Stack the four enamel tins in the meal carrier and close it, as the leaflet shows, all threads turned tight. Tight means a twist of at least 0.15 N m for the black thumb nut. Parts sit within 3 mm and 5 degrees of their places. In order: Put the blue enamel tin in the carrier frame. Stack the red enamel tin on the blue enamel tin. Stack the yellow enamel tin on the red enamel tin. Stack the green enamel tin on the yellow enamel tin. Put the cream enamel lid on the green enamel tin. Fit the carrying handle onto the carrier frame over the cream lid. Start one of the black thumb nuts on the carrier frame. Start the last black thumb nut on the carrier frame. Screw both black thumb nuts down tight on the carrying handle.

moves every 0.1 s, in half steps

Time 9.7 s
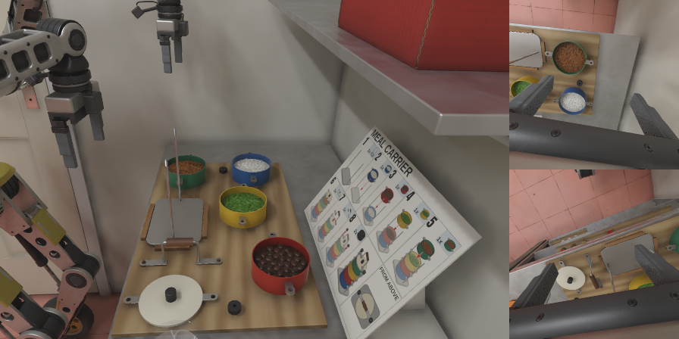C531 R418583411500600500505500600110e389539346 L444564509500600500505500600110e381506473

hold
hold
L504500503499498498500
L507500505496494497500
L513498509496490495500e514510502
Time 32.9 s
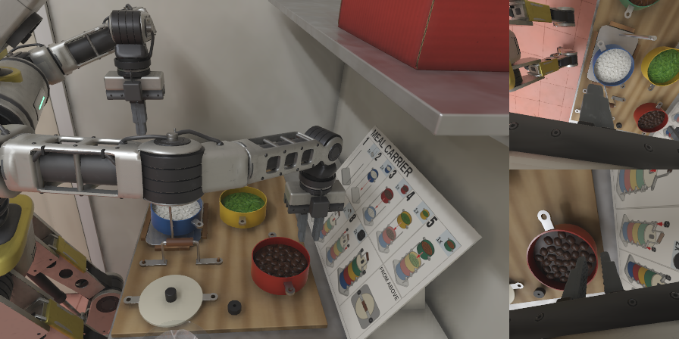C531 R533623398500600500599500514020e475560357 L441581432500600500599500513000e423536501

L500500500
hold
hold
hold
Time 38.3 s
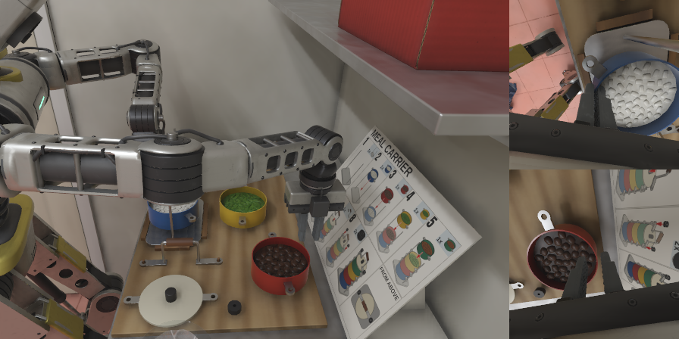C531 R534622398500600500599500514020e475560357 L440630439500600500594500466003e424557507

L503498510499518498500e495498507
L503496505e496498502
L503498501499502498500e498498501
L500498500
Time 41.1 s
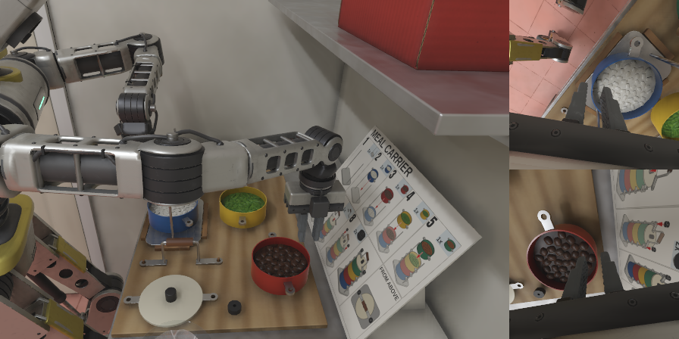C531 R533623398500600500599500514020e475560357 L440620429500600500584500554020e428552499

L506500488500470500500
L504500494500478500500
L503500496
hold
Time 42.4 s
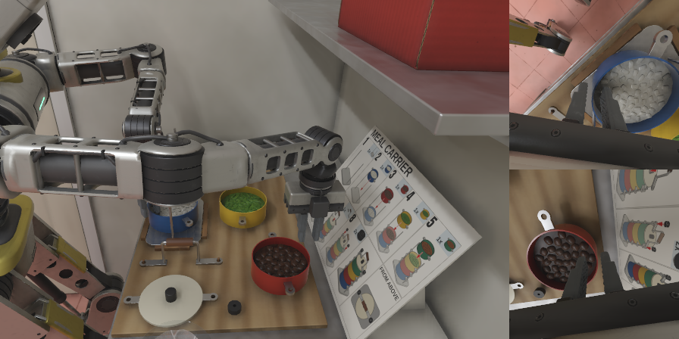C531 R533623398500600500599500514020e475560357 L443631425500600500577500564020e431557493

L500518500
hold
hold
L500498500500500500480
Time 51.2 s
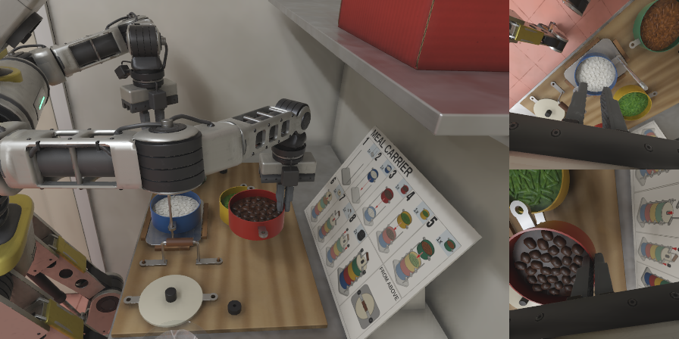C531 R519613414501600500599499511004e474554357 L447586441500600500571500570020e421541508

R440436551 L549456583500462500500e466482536
R437436544501502502500 L550482585500462500500e470494534
R433434541501502502500 L550506585500460500500e475508532
R431432537499502503500 L550528585500460500500e481520529
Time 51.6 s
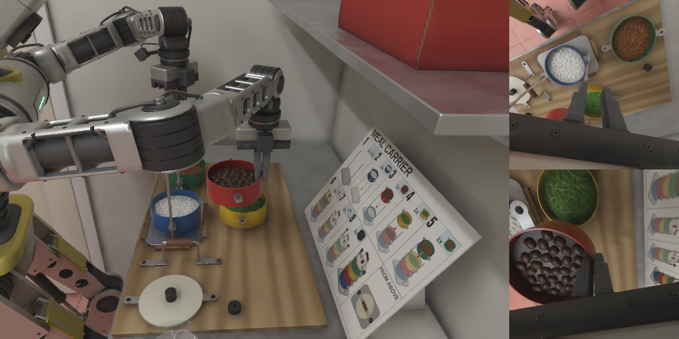C531 R506600424501600500600499510004e473547359 L457582459500600500548500588020e414540516

R431428536499502503500 L551540587500460500500
R428422530 L551546587502460499500
R426420527501502502500e486452511 L550550585502460499500
R425424520501504502500 L551554584502462499500
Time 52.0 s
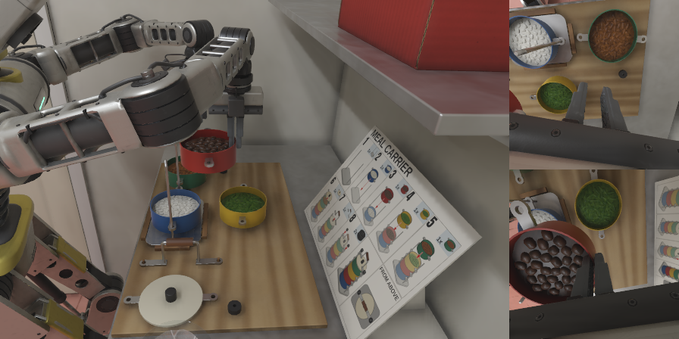C531 R492586430500600500600500509004e471538362 L467590475500600500523500597020e411546521

R426436518 L551556584500462500500
R427462515 L547554579500460500500
R434488510498502501500 L544550572501462497500
R450508506 L533544555501470497500e506518499
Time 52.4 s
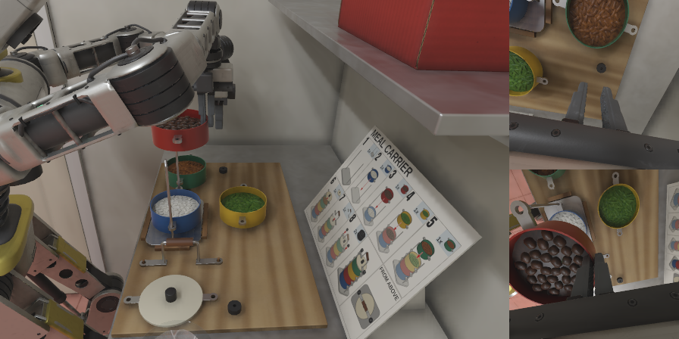C531 R475575434501600500600499506004e469532363 L479603495500600500491500600020e412552522

R469520504501502502500 L521536534502478499500e507512497
R485526501 L510520515502488499500e505506497
R495524498 Le502504499
R499512498
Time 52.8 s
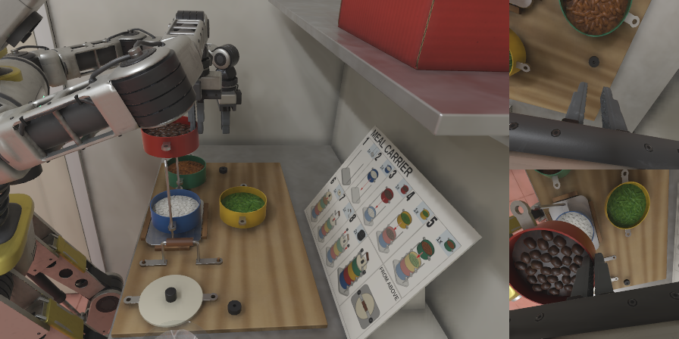C531 R471580434501600500600499505004e469533363 L482608500500600500480500598020e413554521

hold
hold
hold
R500498500499500503500 L500500500
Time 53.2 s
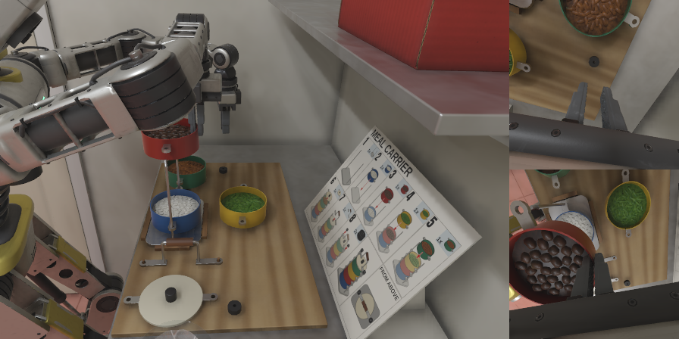C531 R471581434501600500600499505004e469533362 L481607500500600500480500598020e413554521

R498502501
R497506499
R497506499501502502500
R497506499
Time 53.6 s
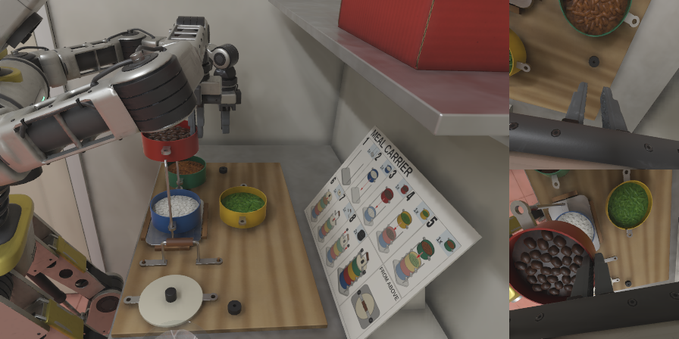C531 R471582434500600500600500504004e470534362 L481607500500600500480500598020e413554521

R497508499
R497508499499502503500
R497508499
R497508499
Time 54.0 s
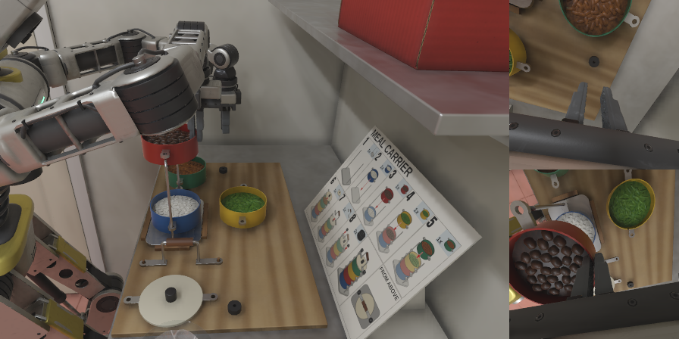C531 R470585434500600500600500503004e470535362 L481607500500600500480500598020e413554521

R497508499
R500506500
R500506500
R500508500
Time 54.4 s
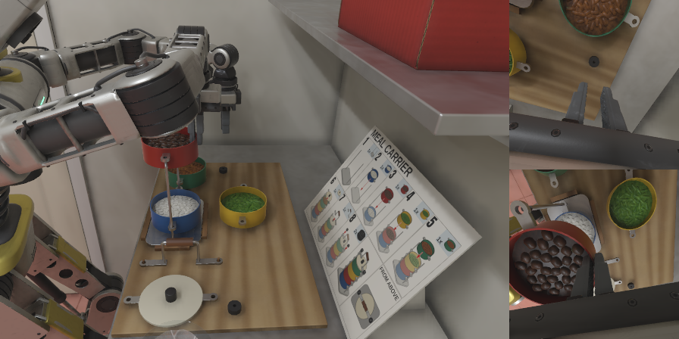C531 R470587434500600500600500503004e470536362 L481607500500600500480500598020e413554521

R498508501
R498506501
hold
hold
R499498498
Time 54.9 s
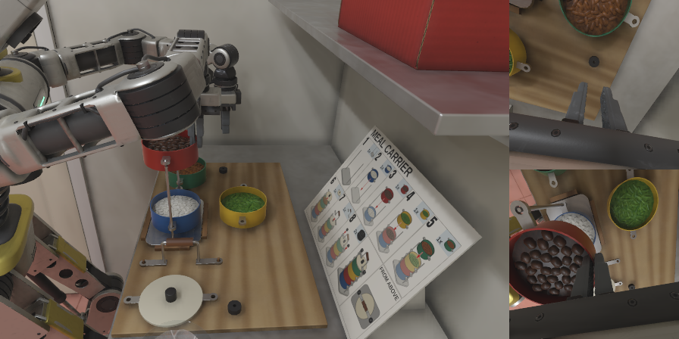C531 R470588434500600500600500503004e471537362 L481607500500600500480500598020e413554521

hold
R500502500
R498520501
R498542501
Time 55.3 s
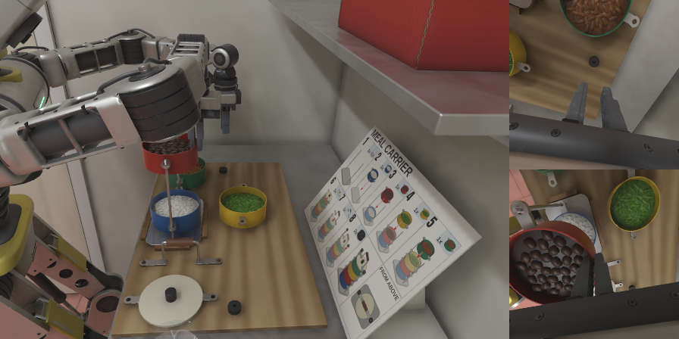C531 R470592434500600500600500503004e471538362 L481607500500600500480500598020e413554521

R500564500
R499576498
R497582499e508532503
R498580501
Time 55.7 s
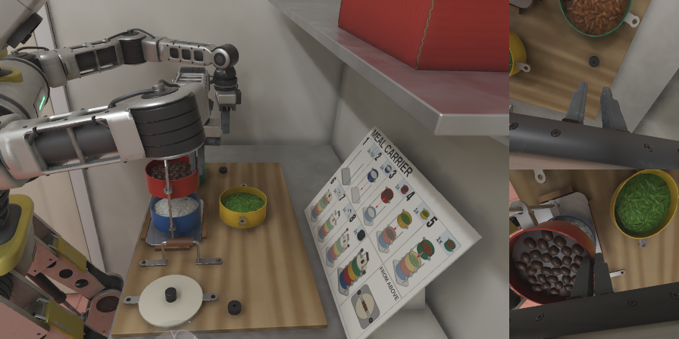C531 R470609434500600500600500503004e473545362 L481608500500600500480500598020e413554521

R498568501
R499554498
R499536498
R500522500
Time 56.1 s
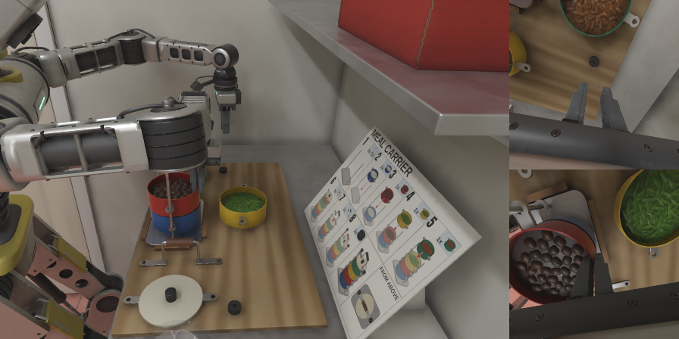C531 R470620434500600500600500503004e474551363 L482607500500600500480500598020e413554521

R498510501
hold
hold
hold
R500498500
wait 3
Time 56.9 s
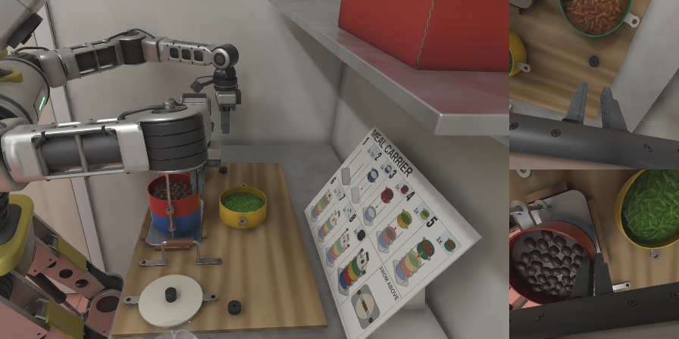C531 R470620434499600500600501503004e474551364 L481607500500600500480500598020e413554521

R500500500500500500516
hold
hold
hold
R504488500 L500500500500496500500
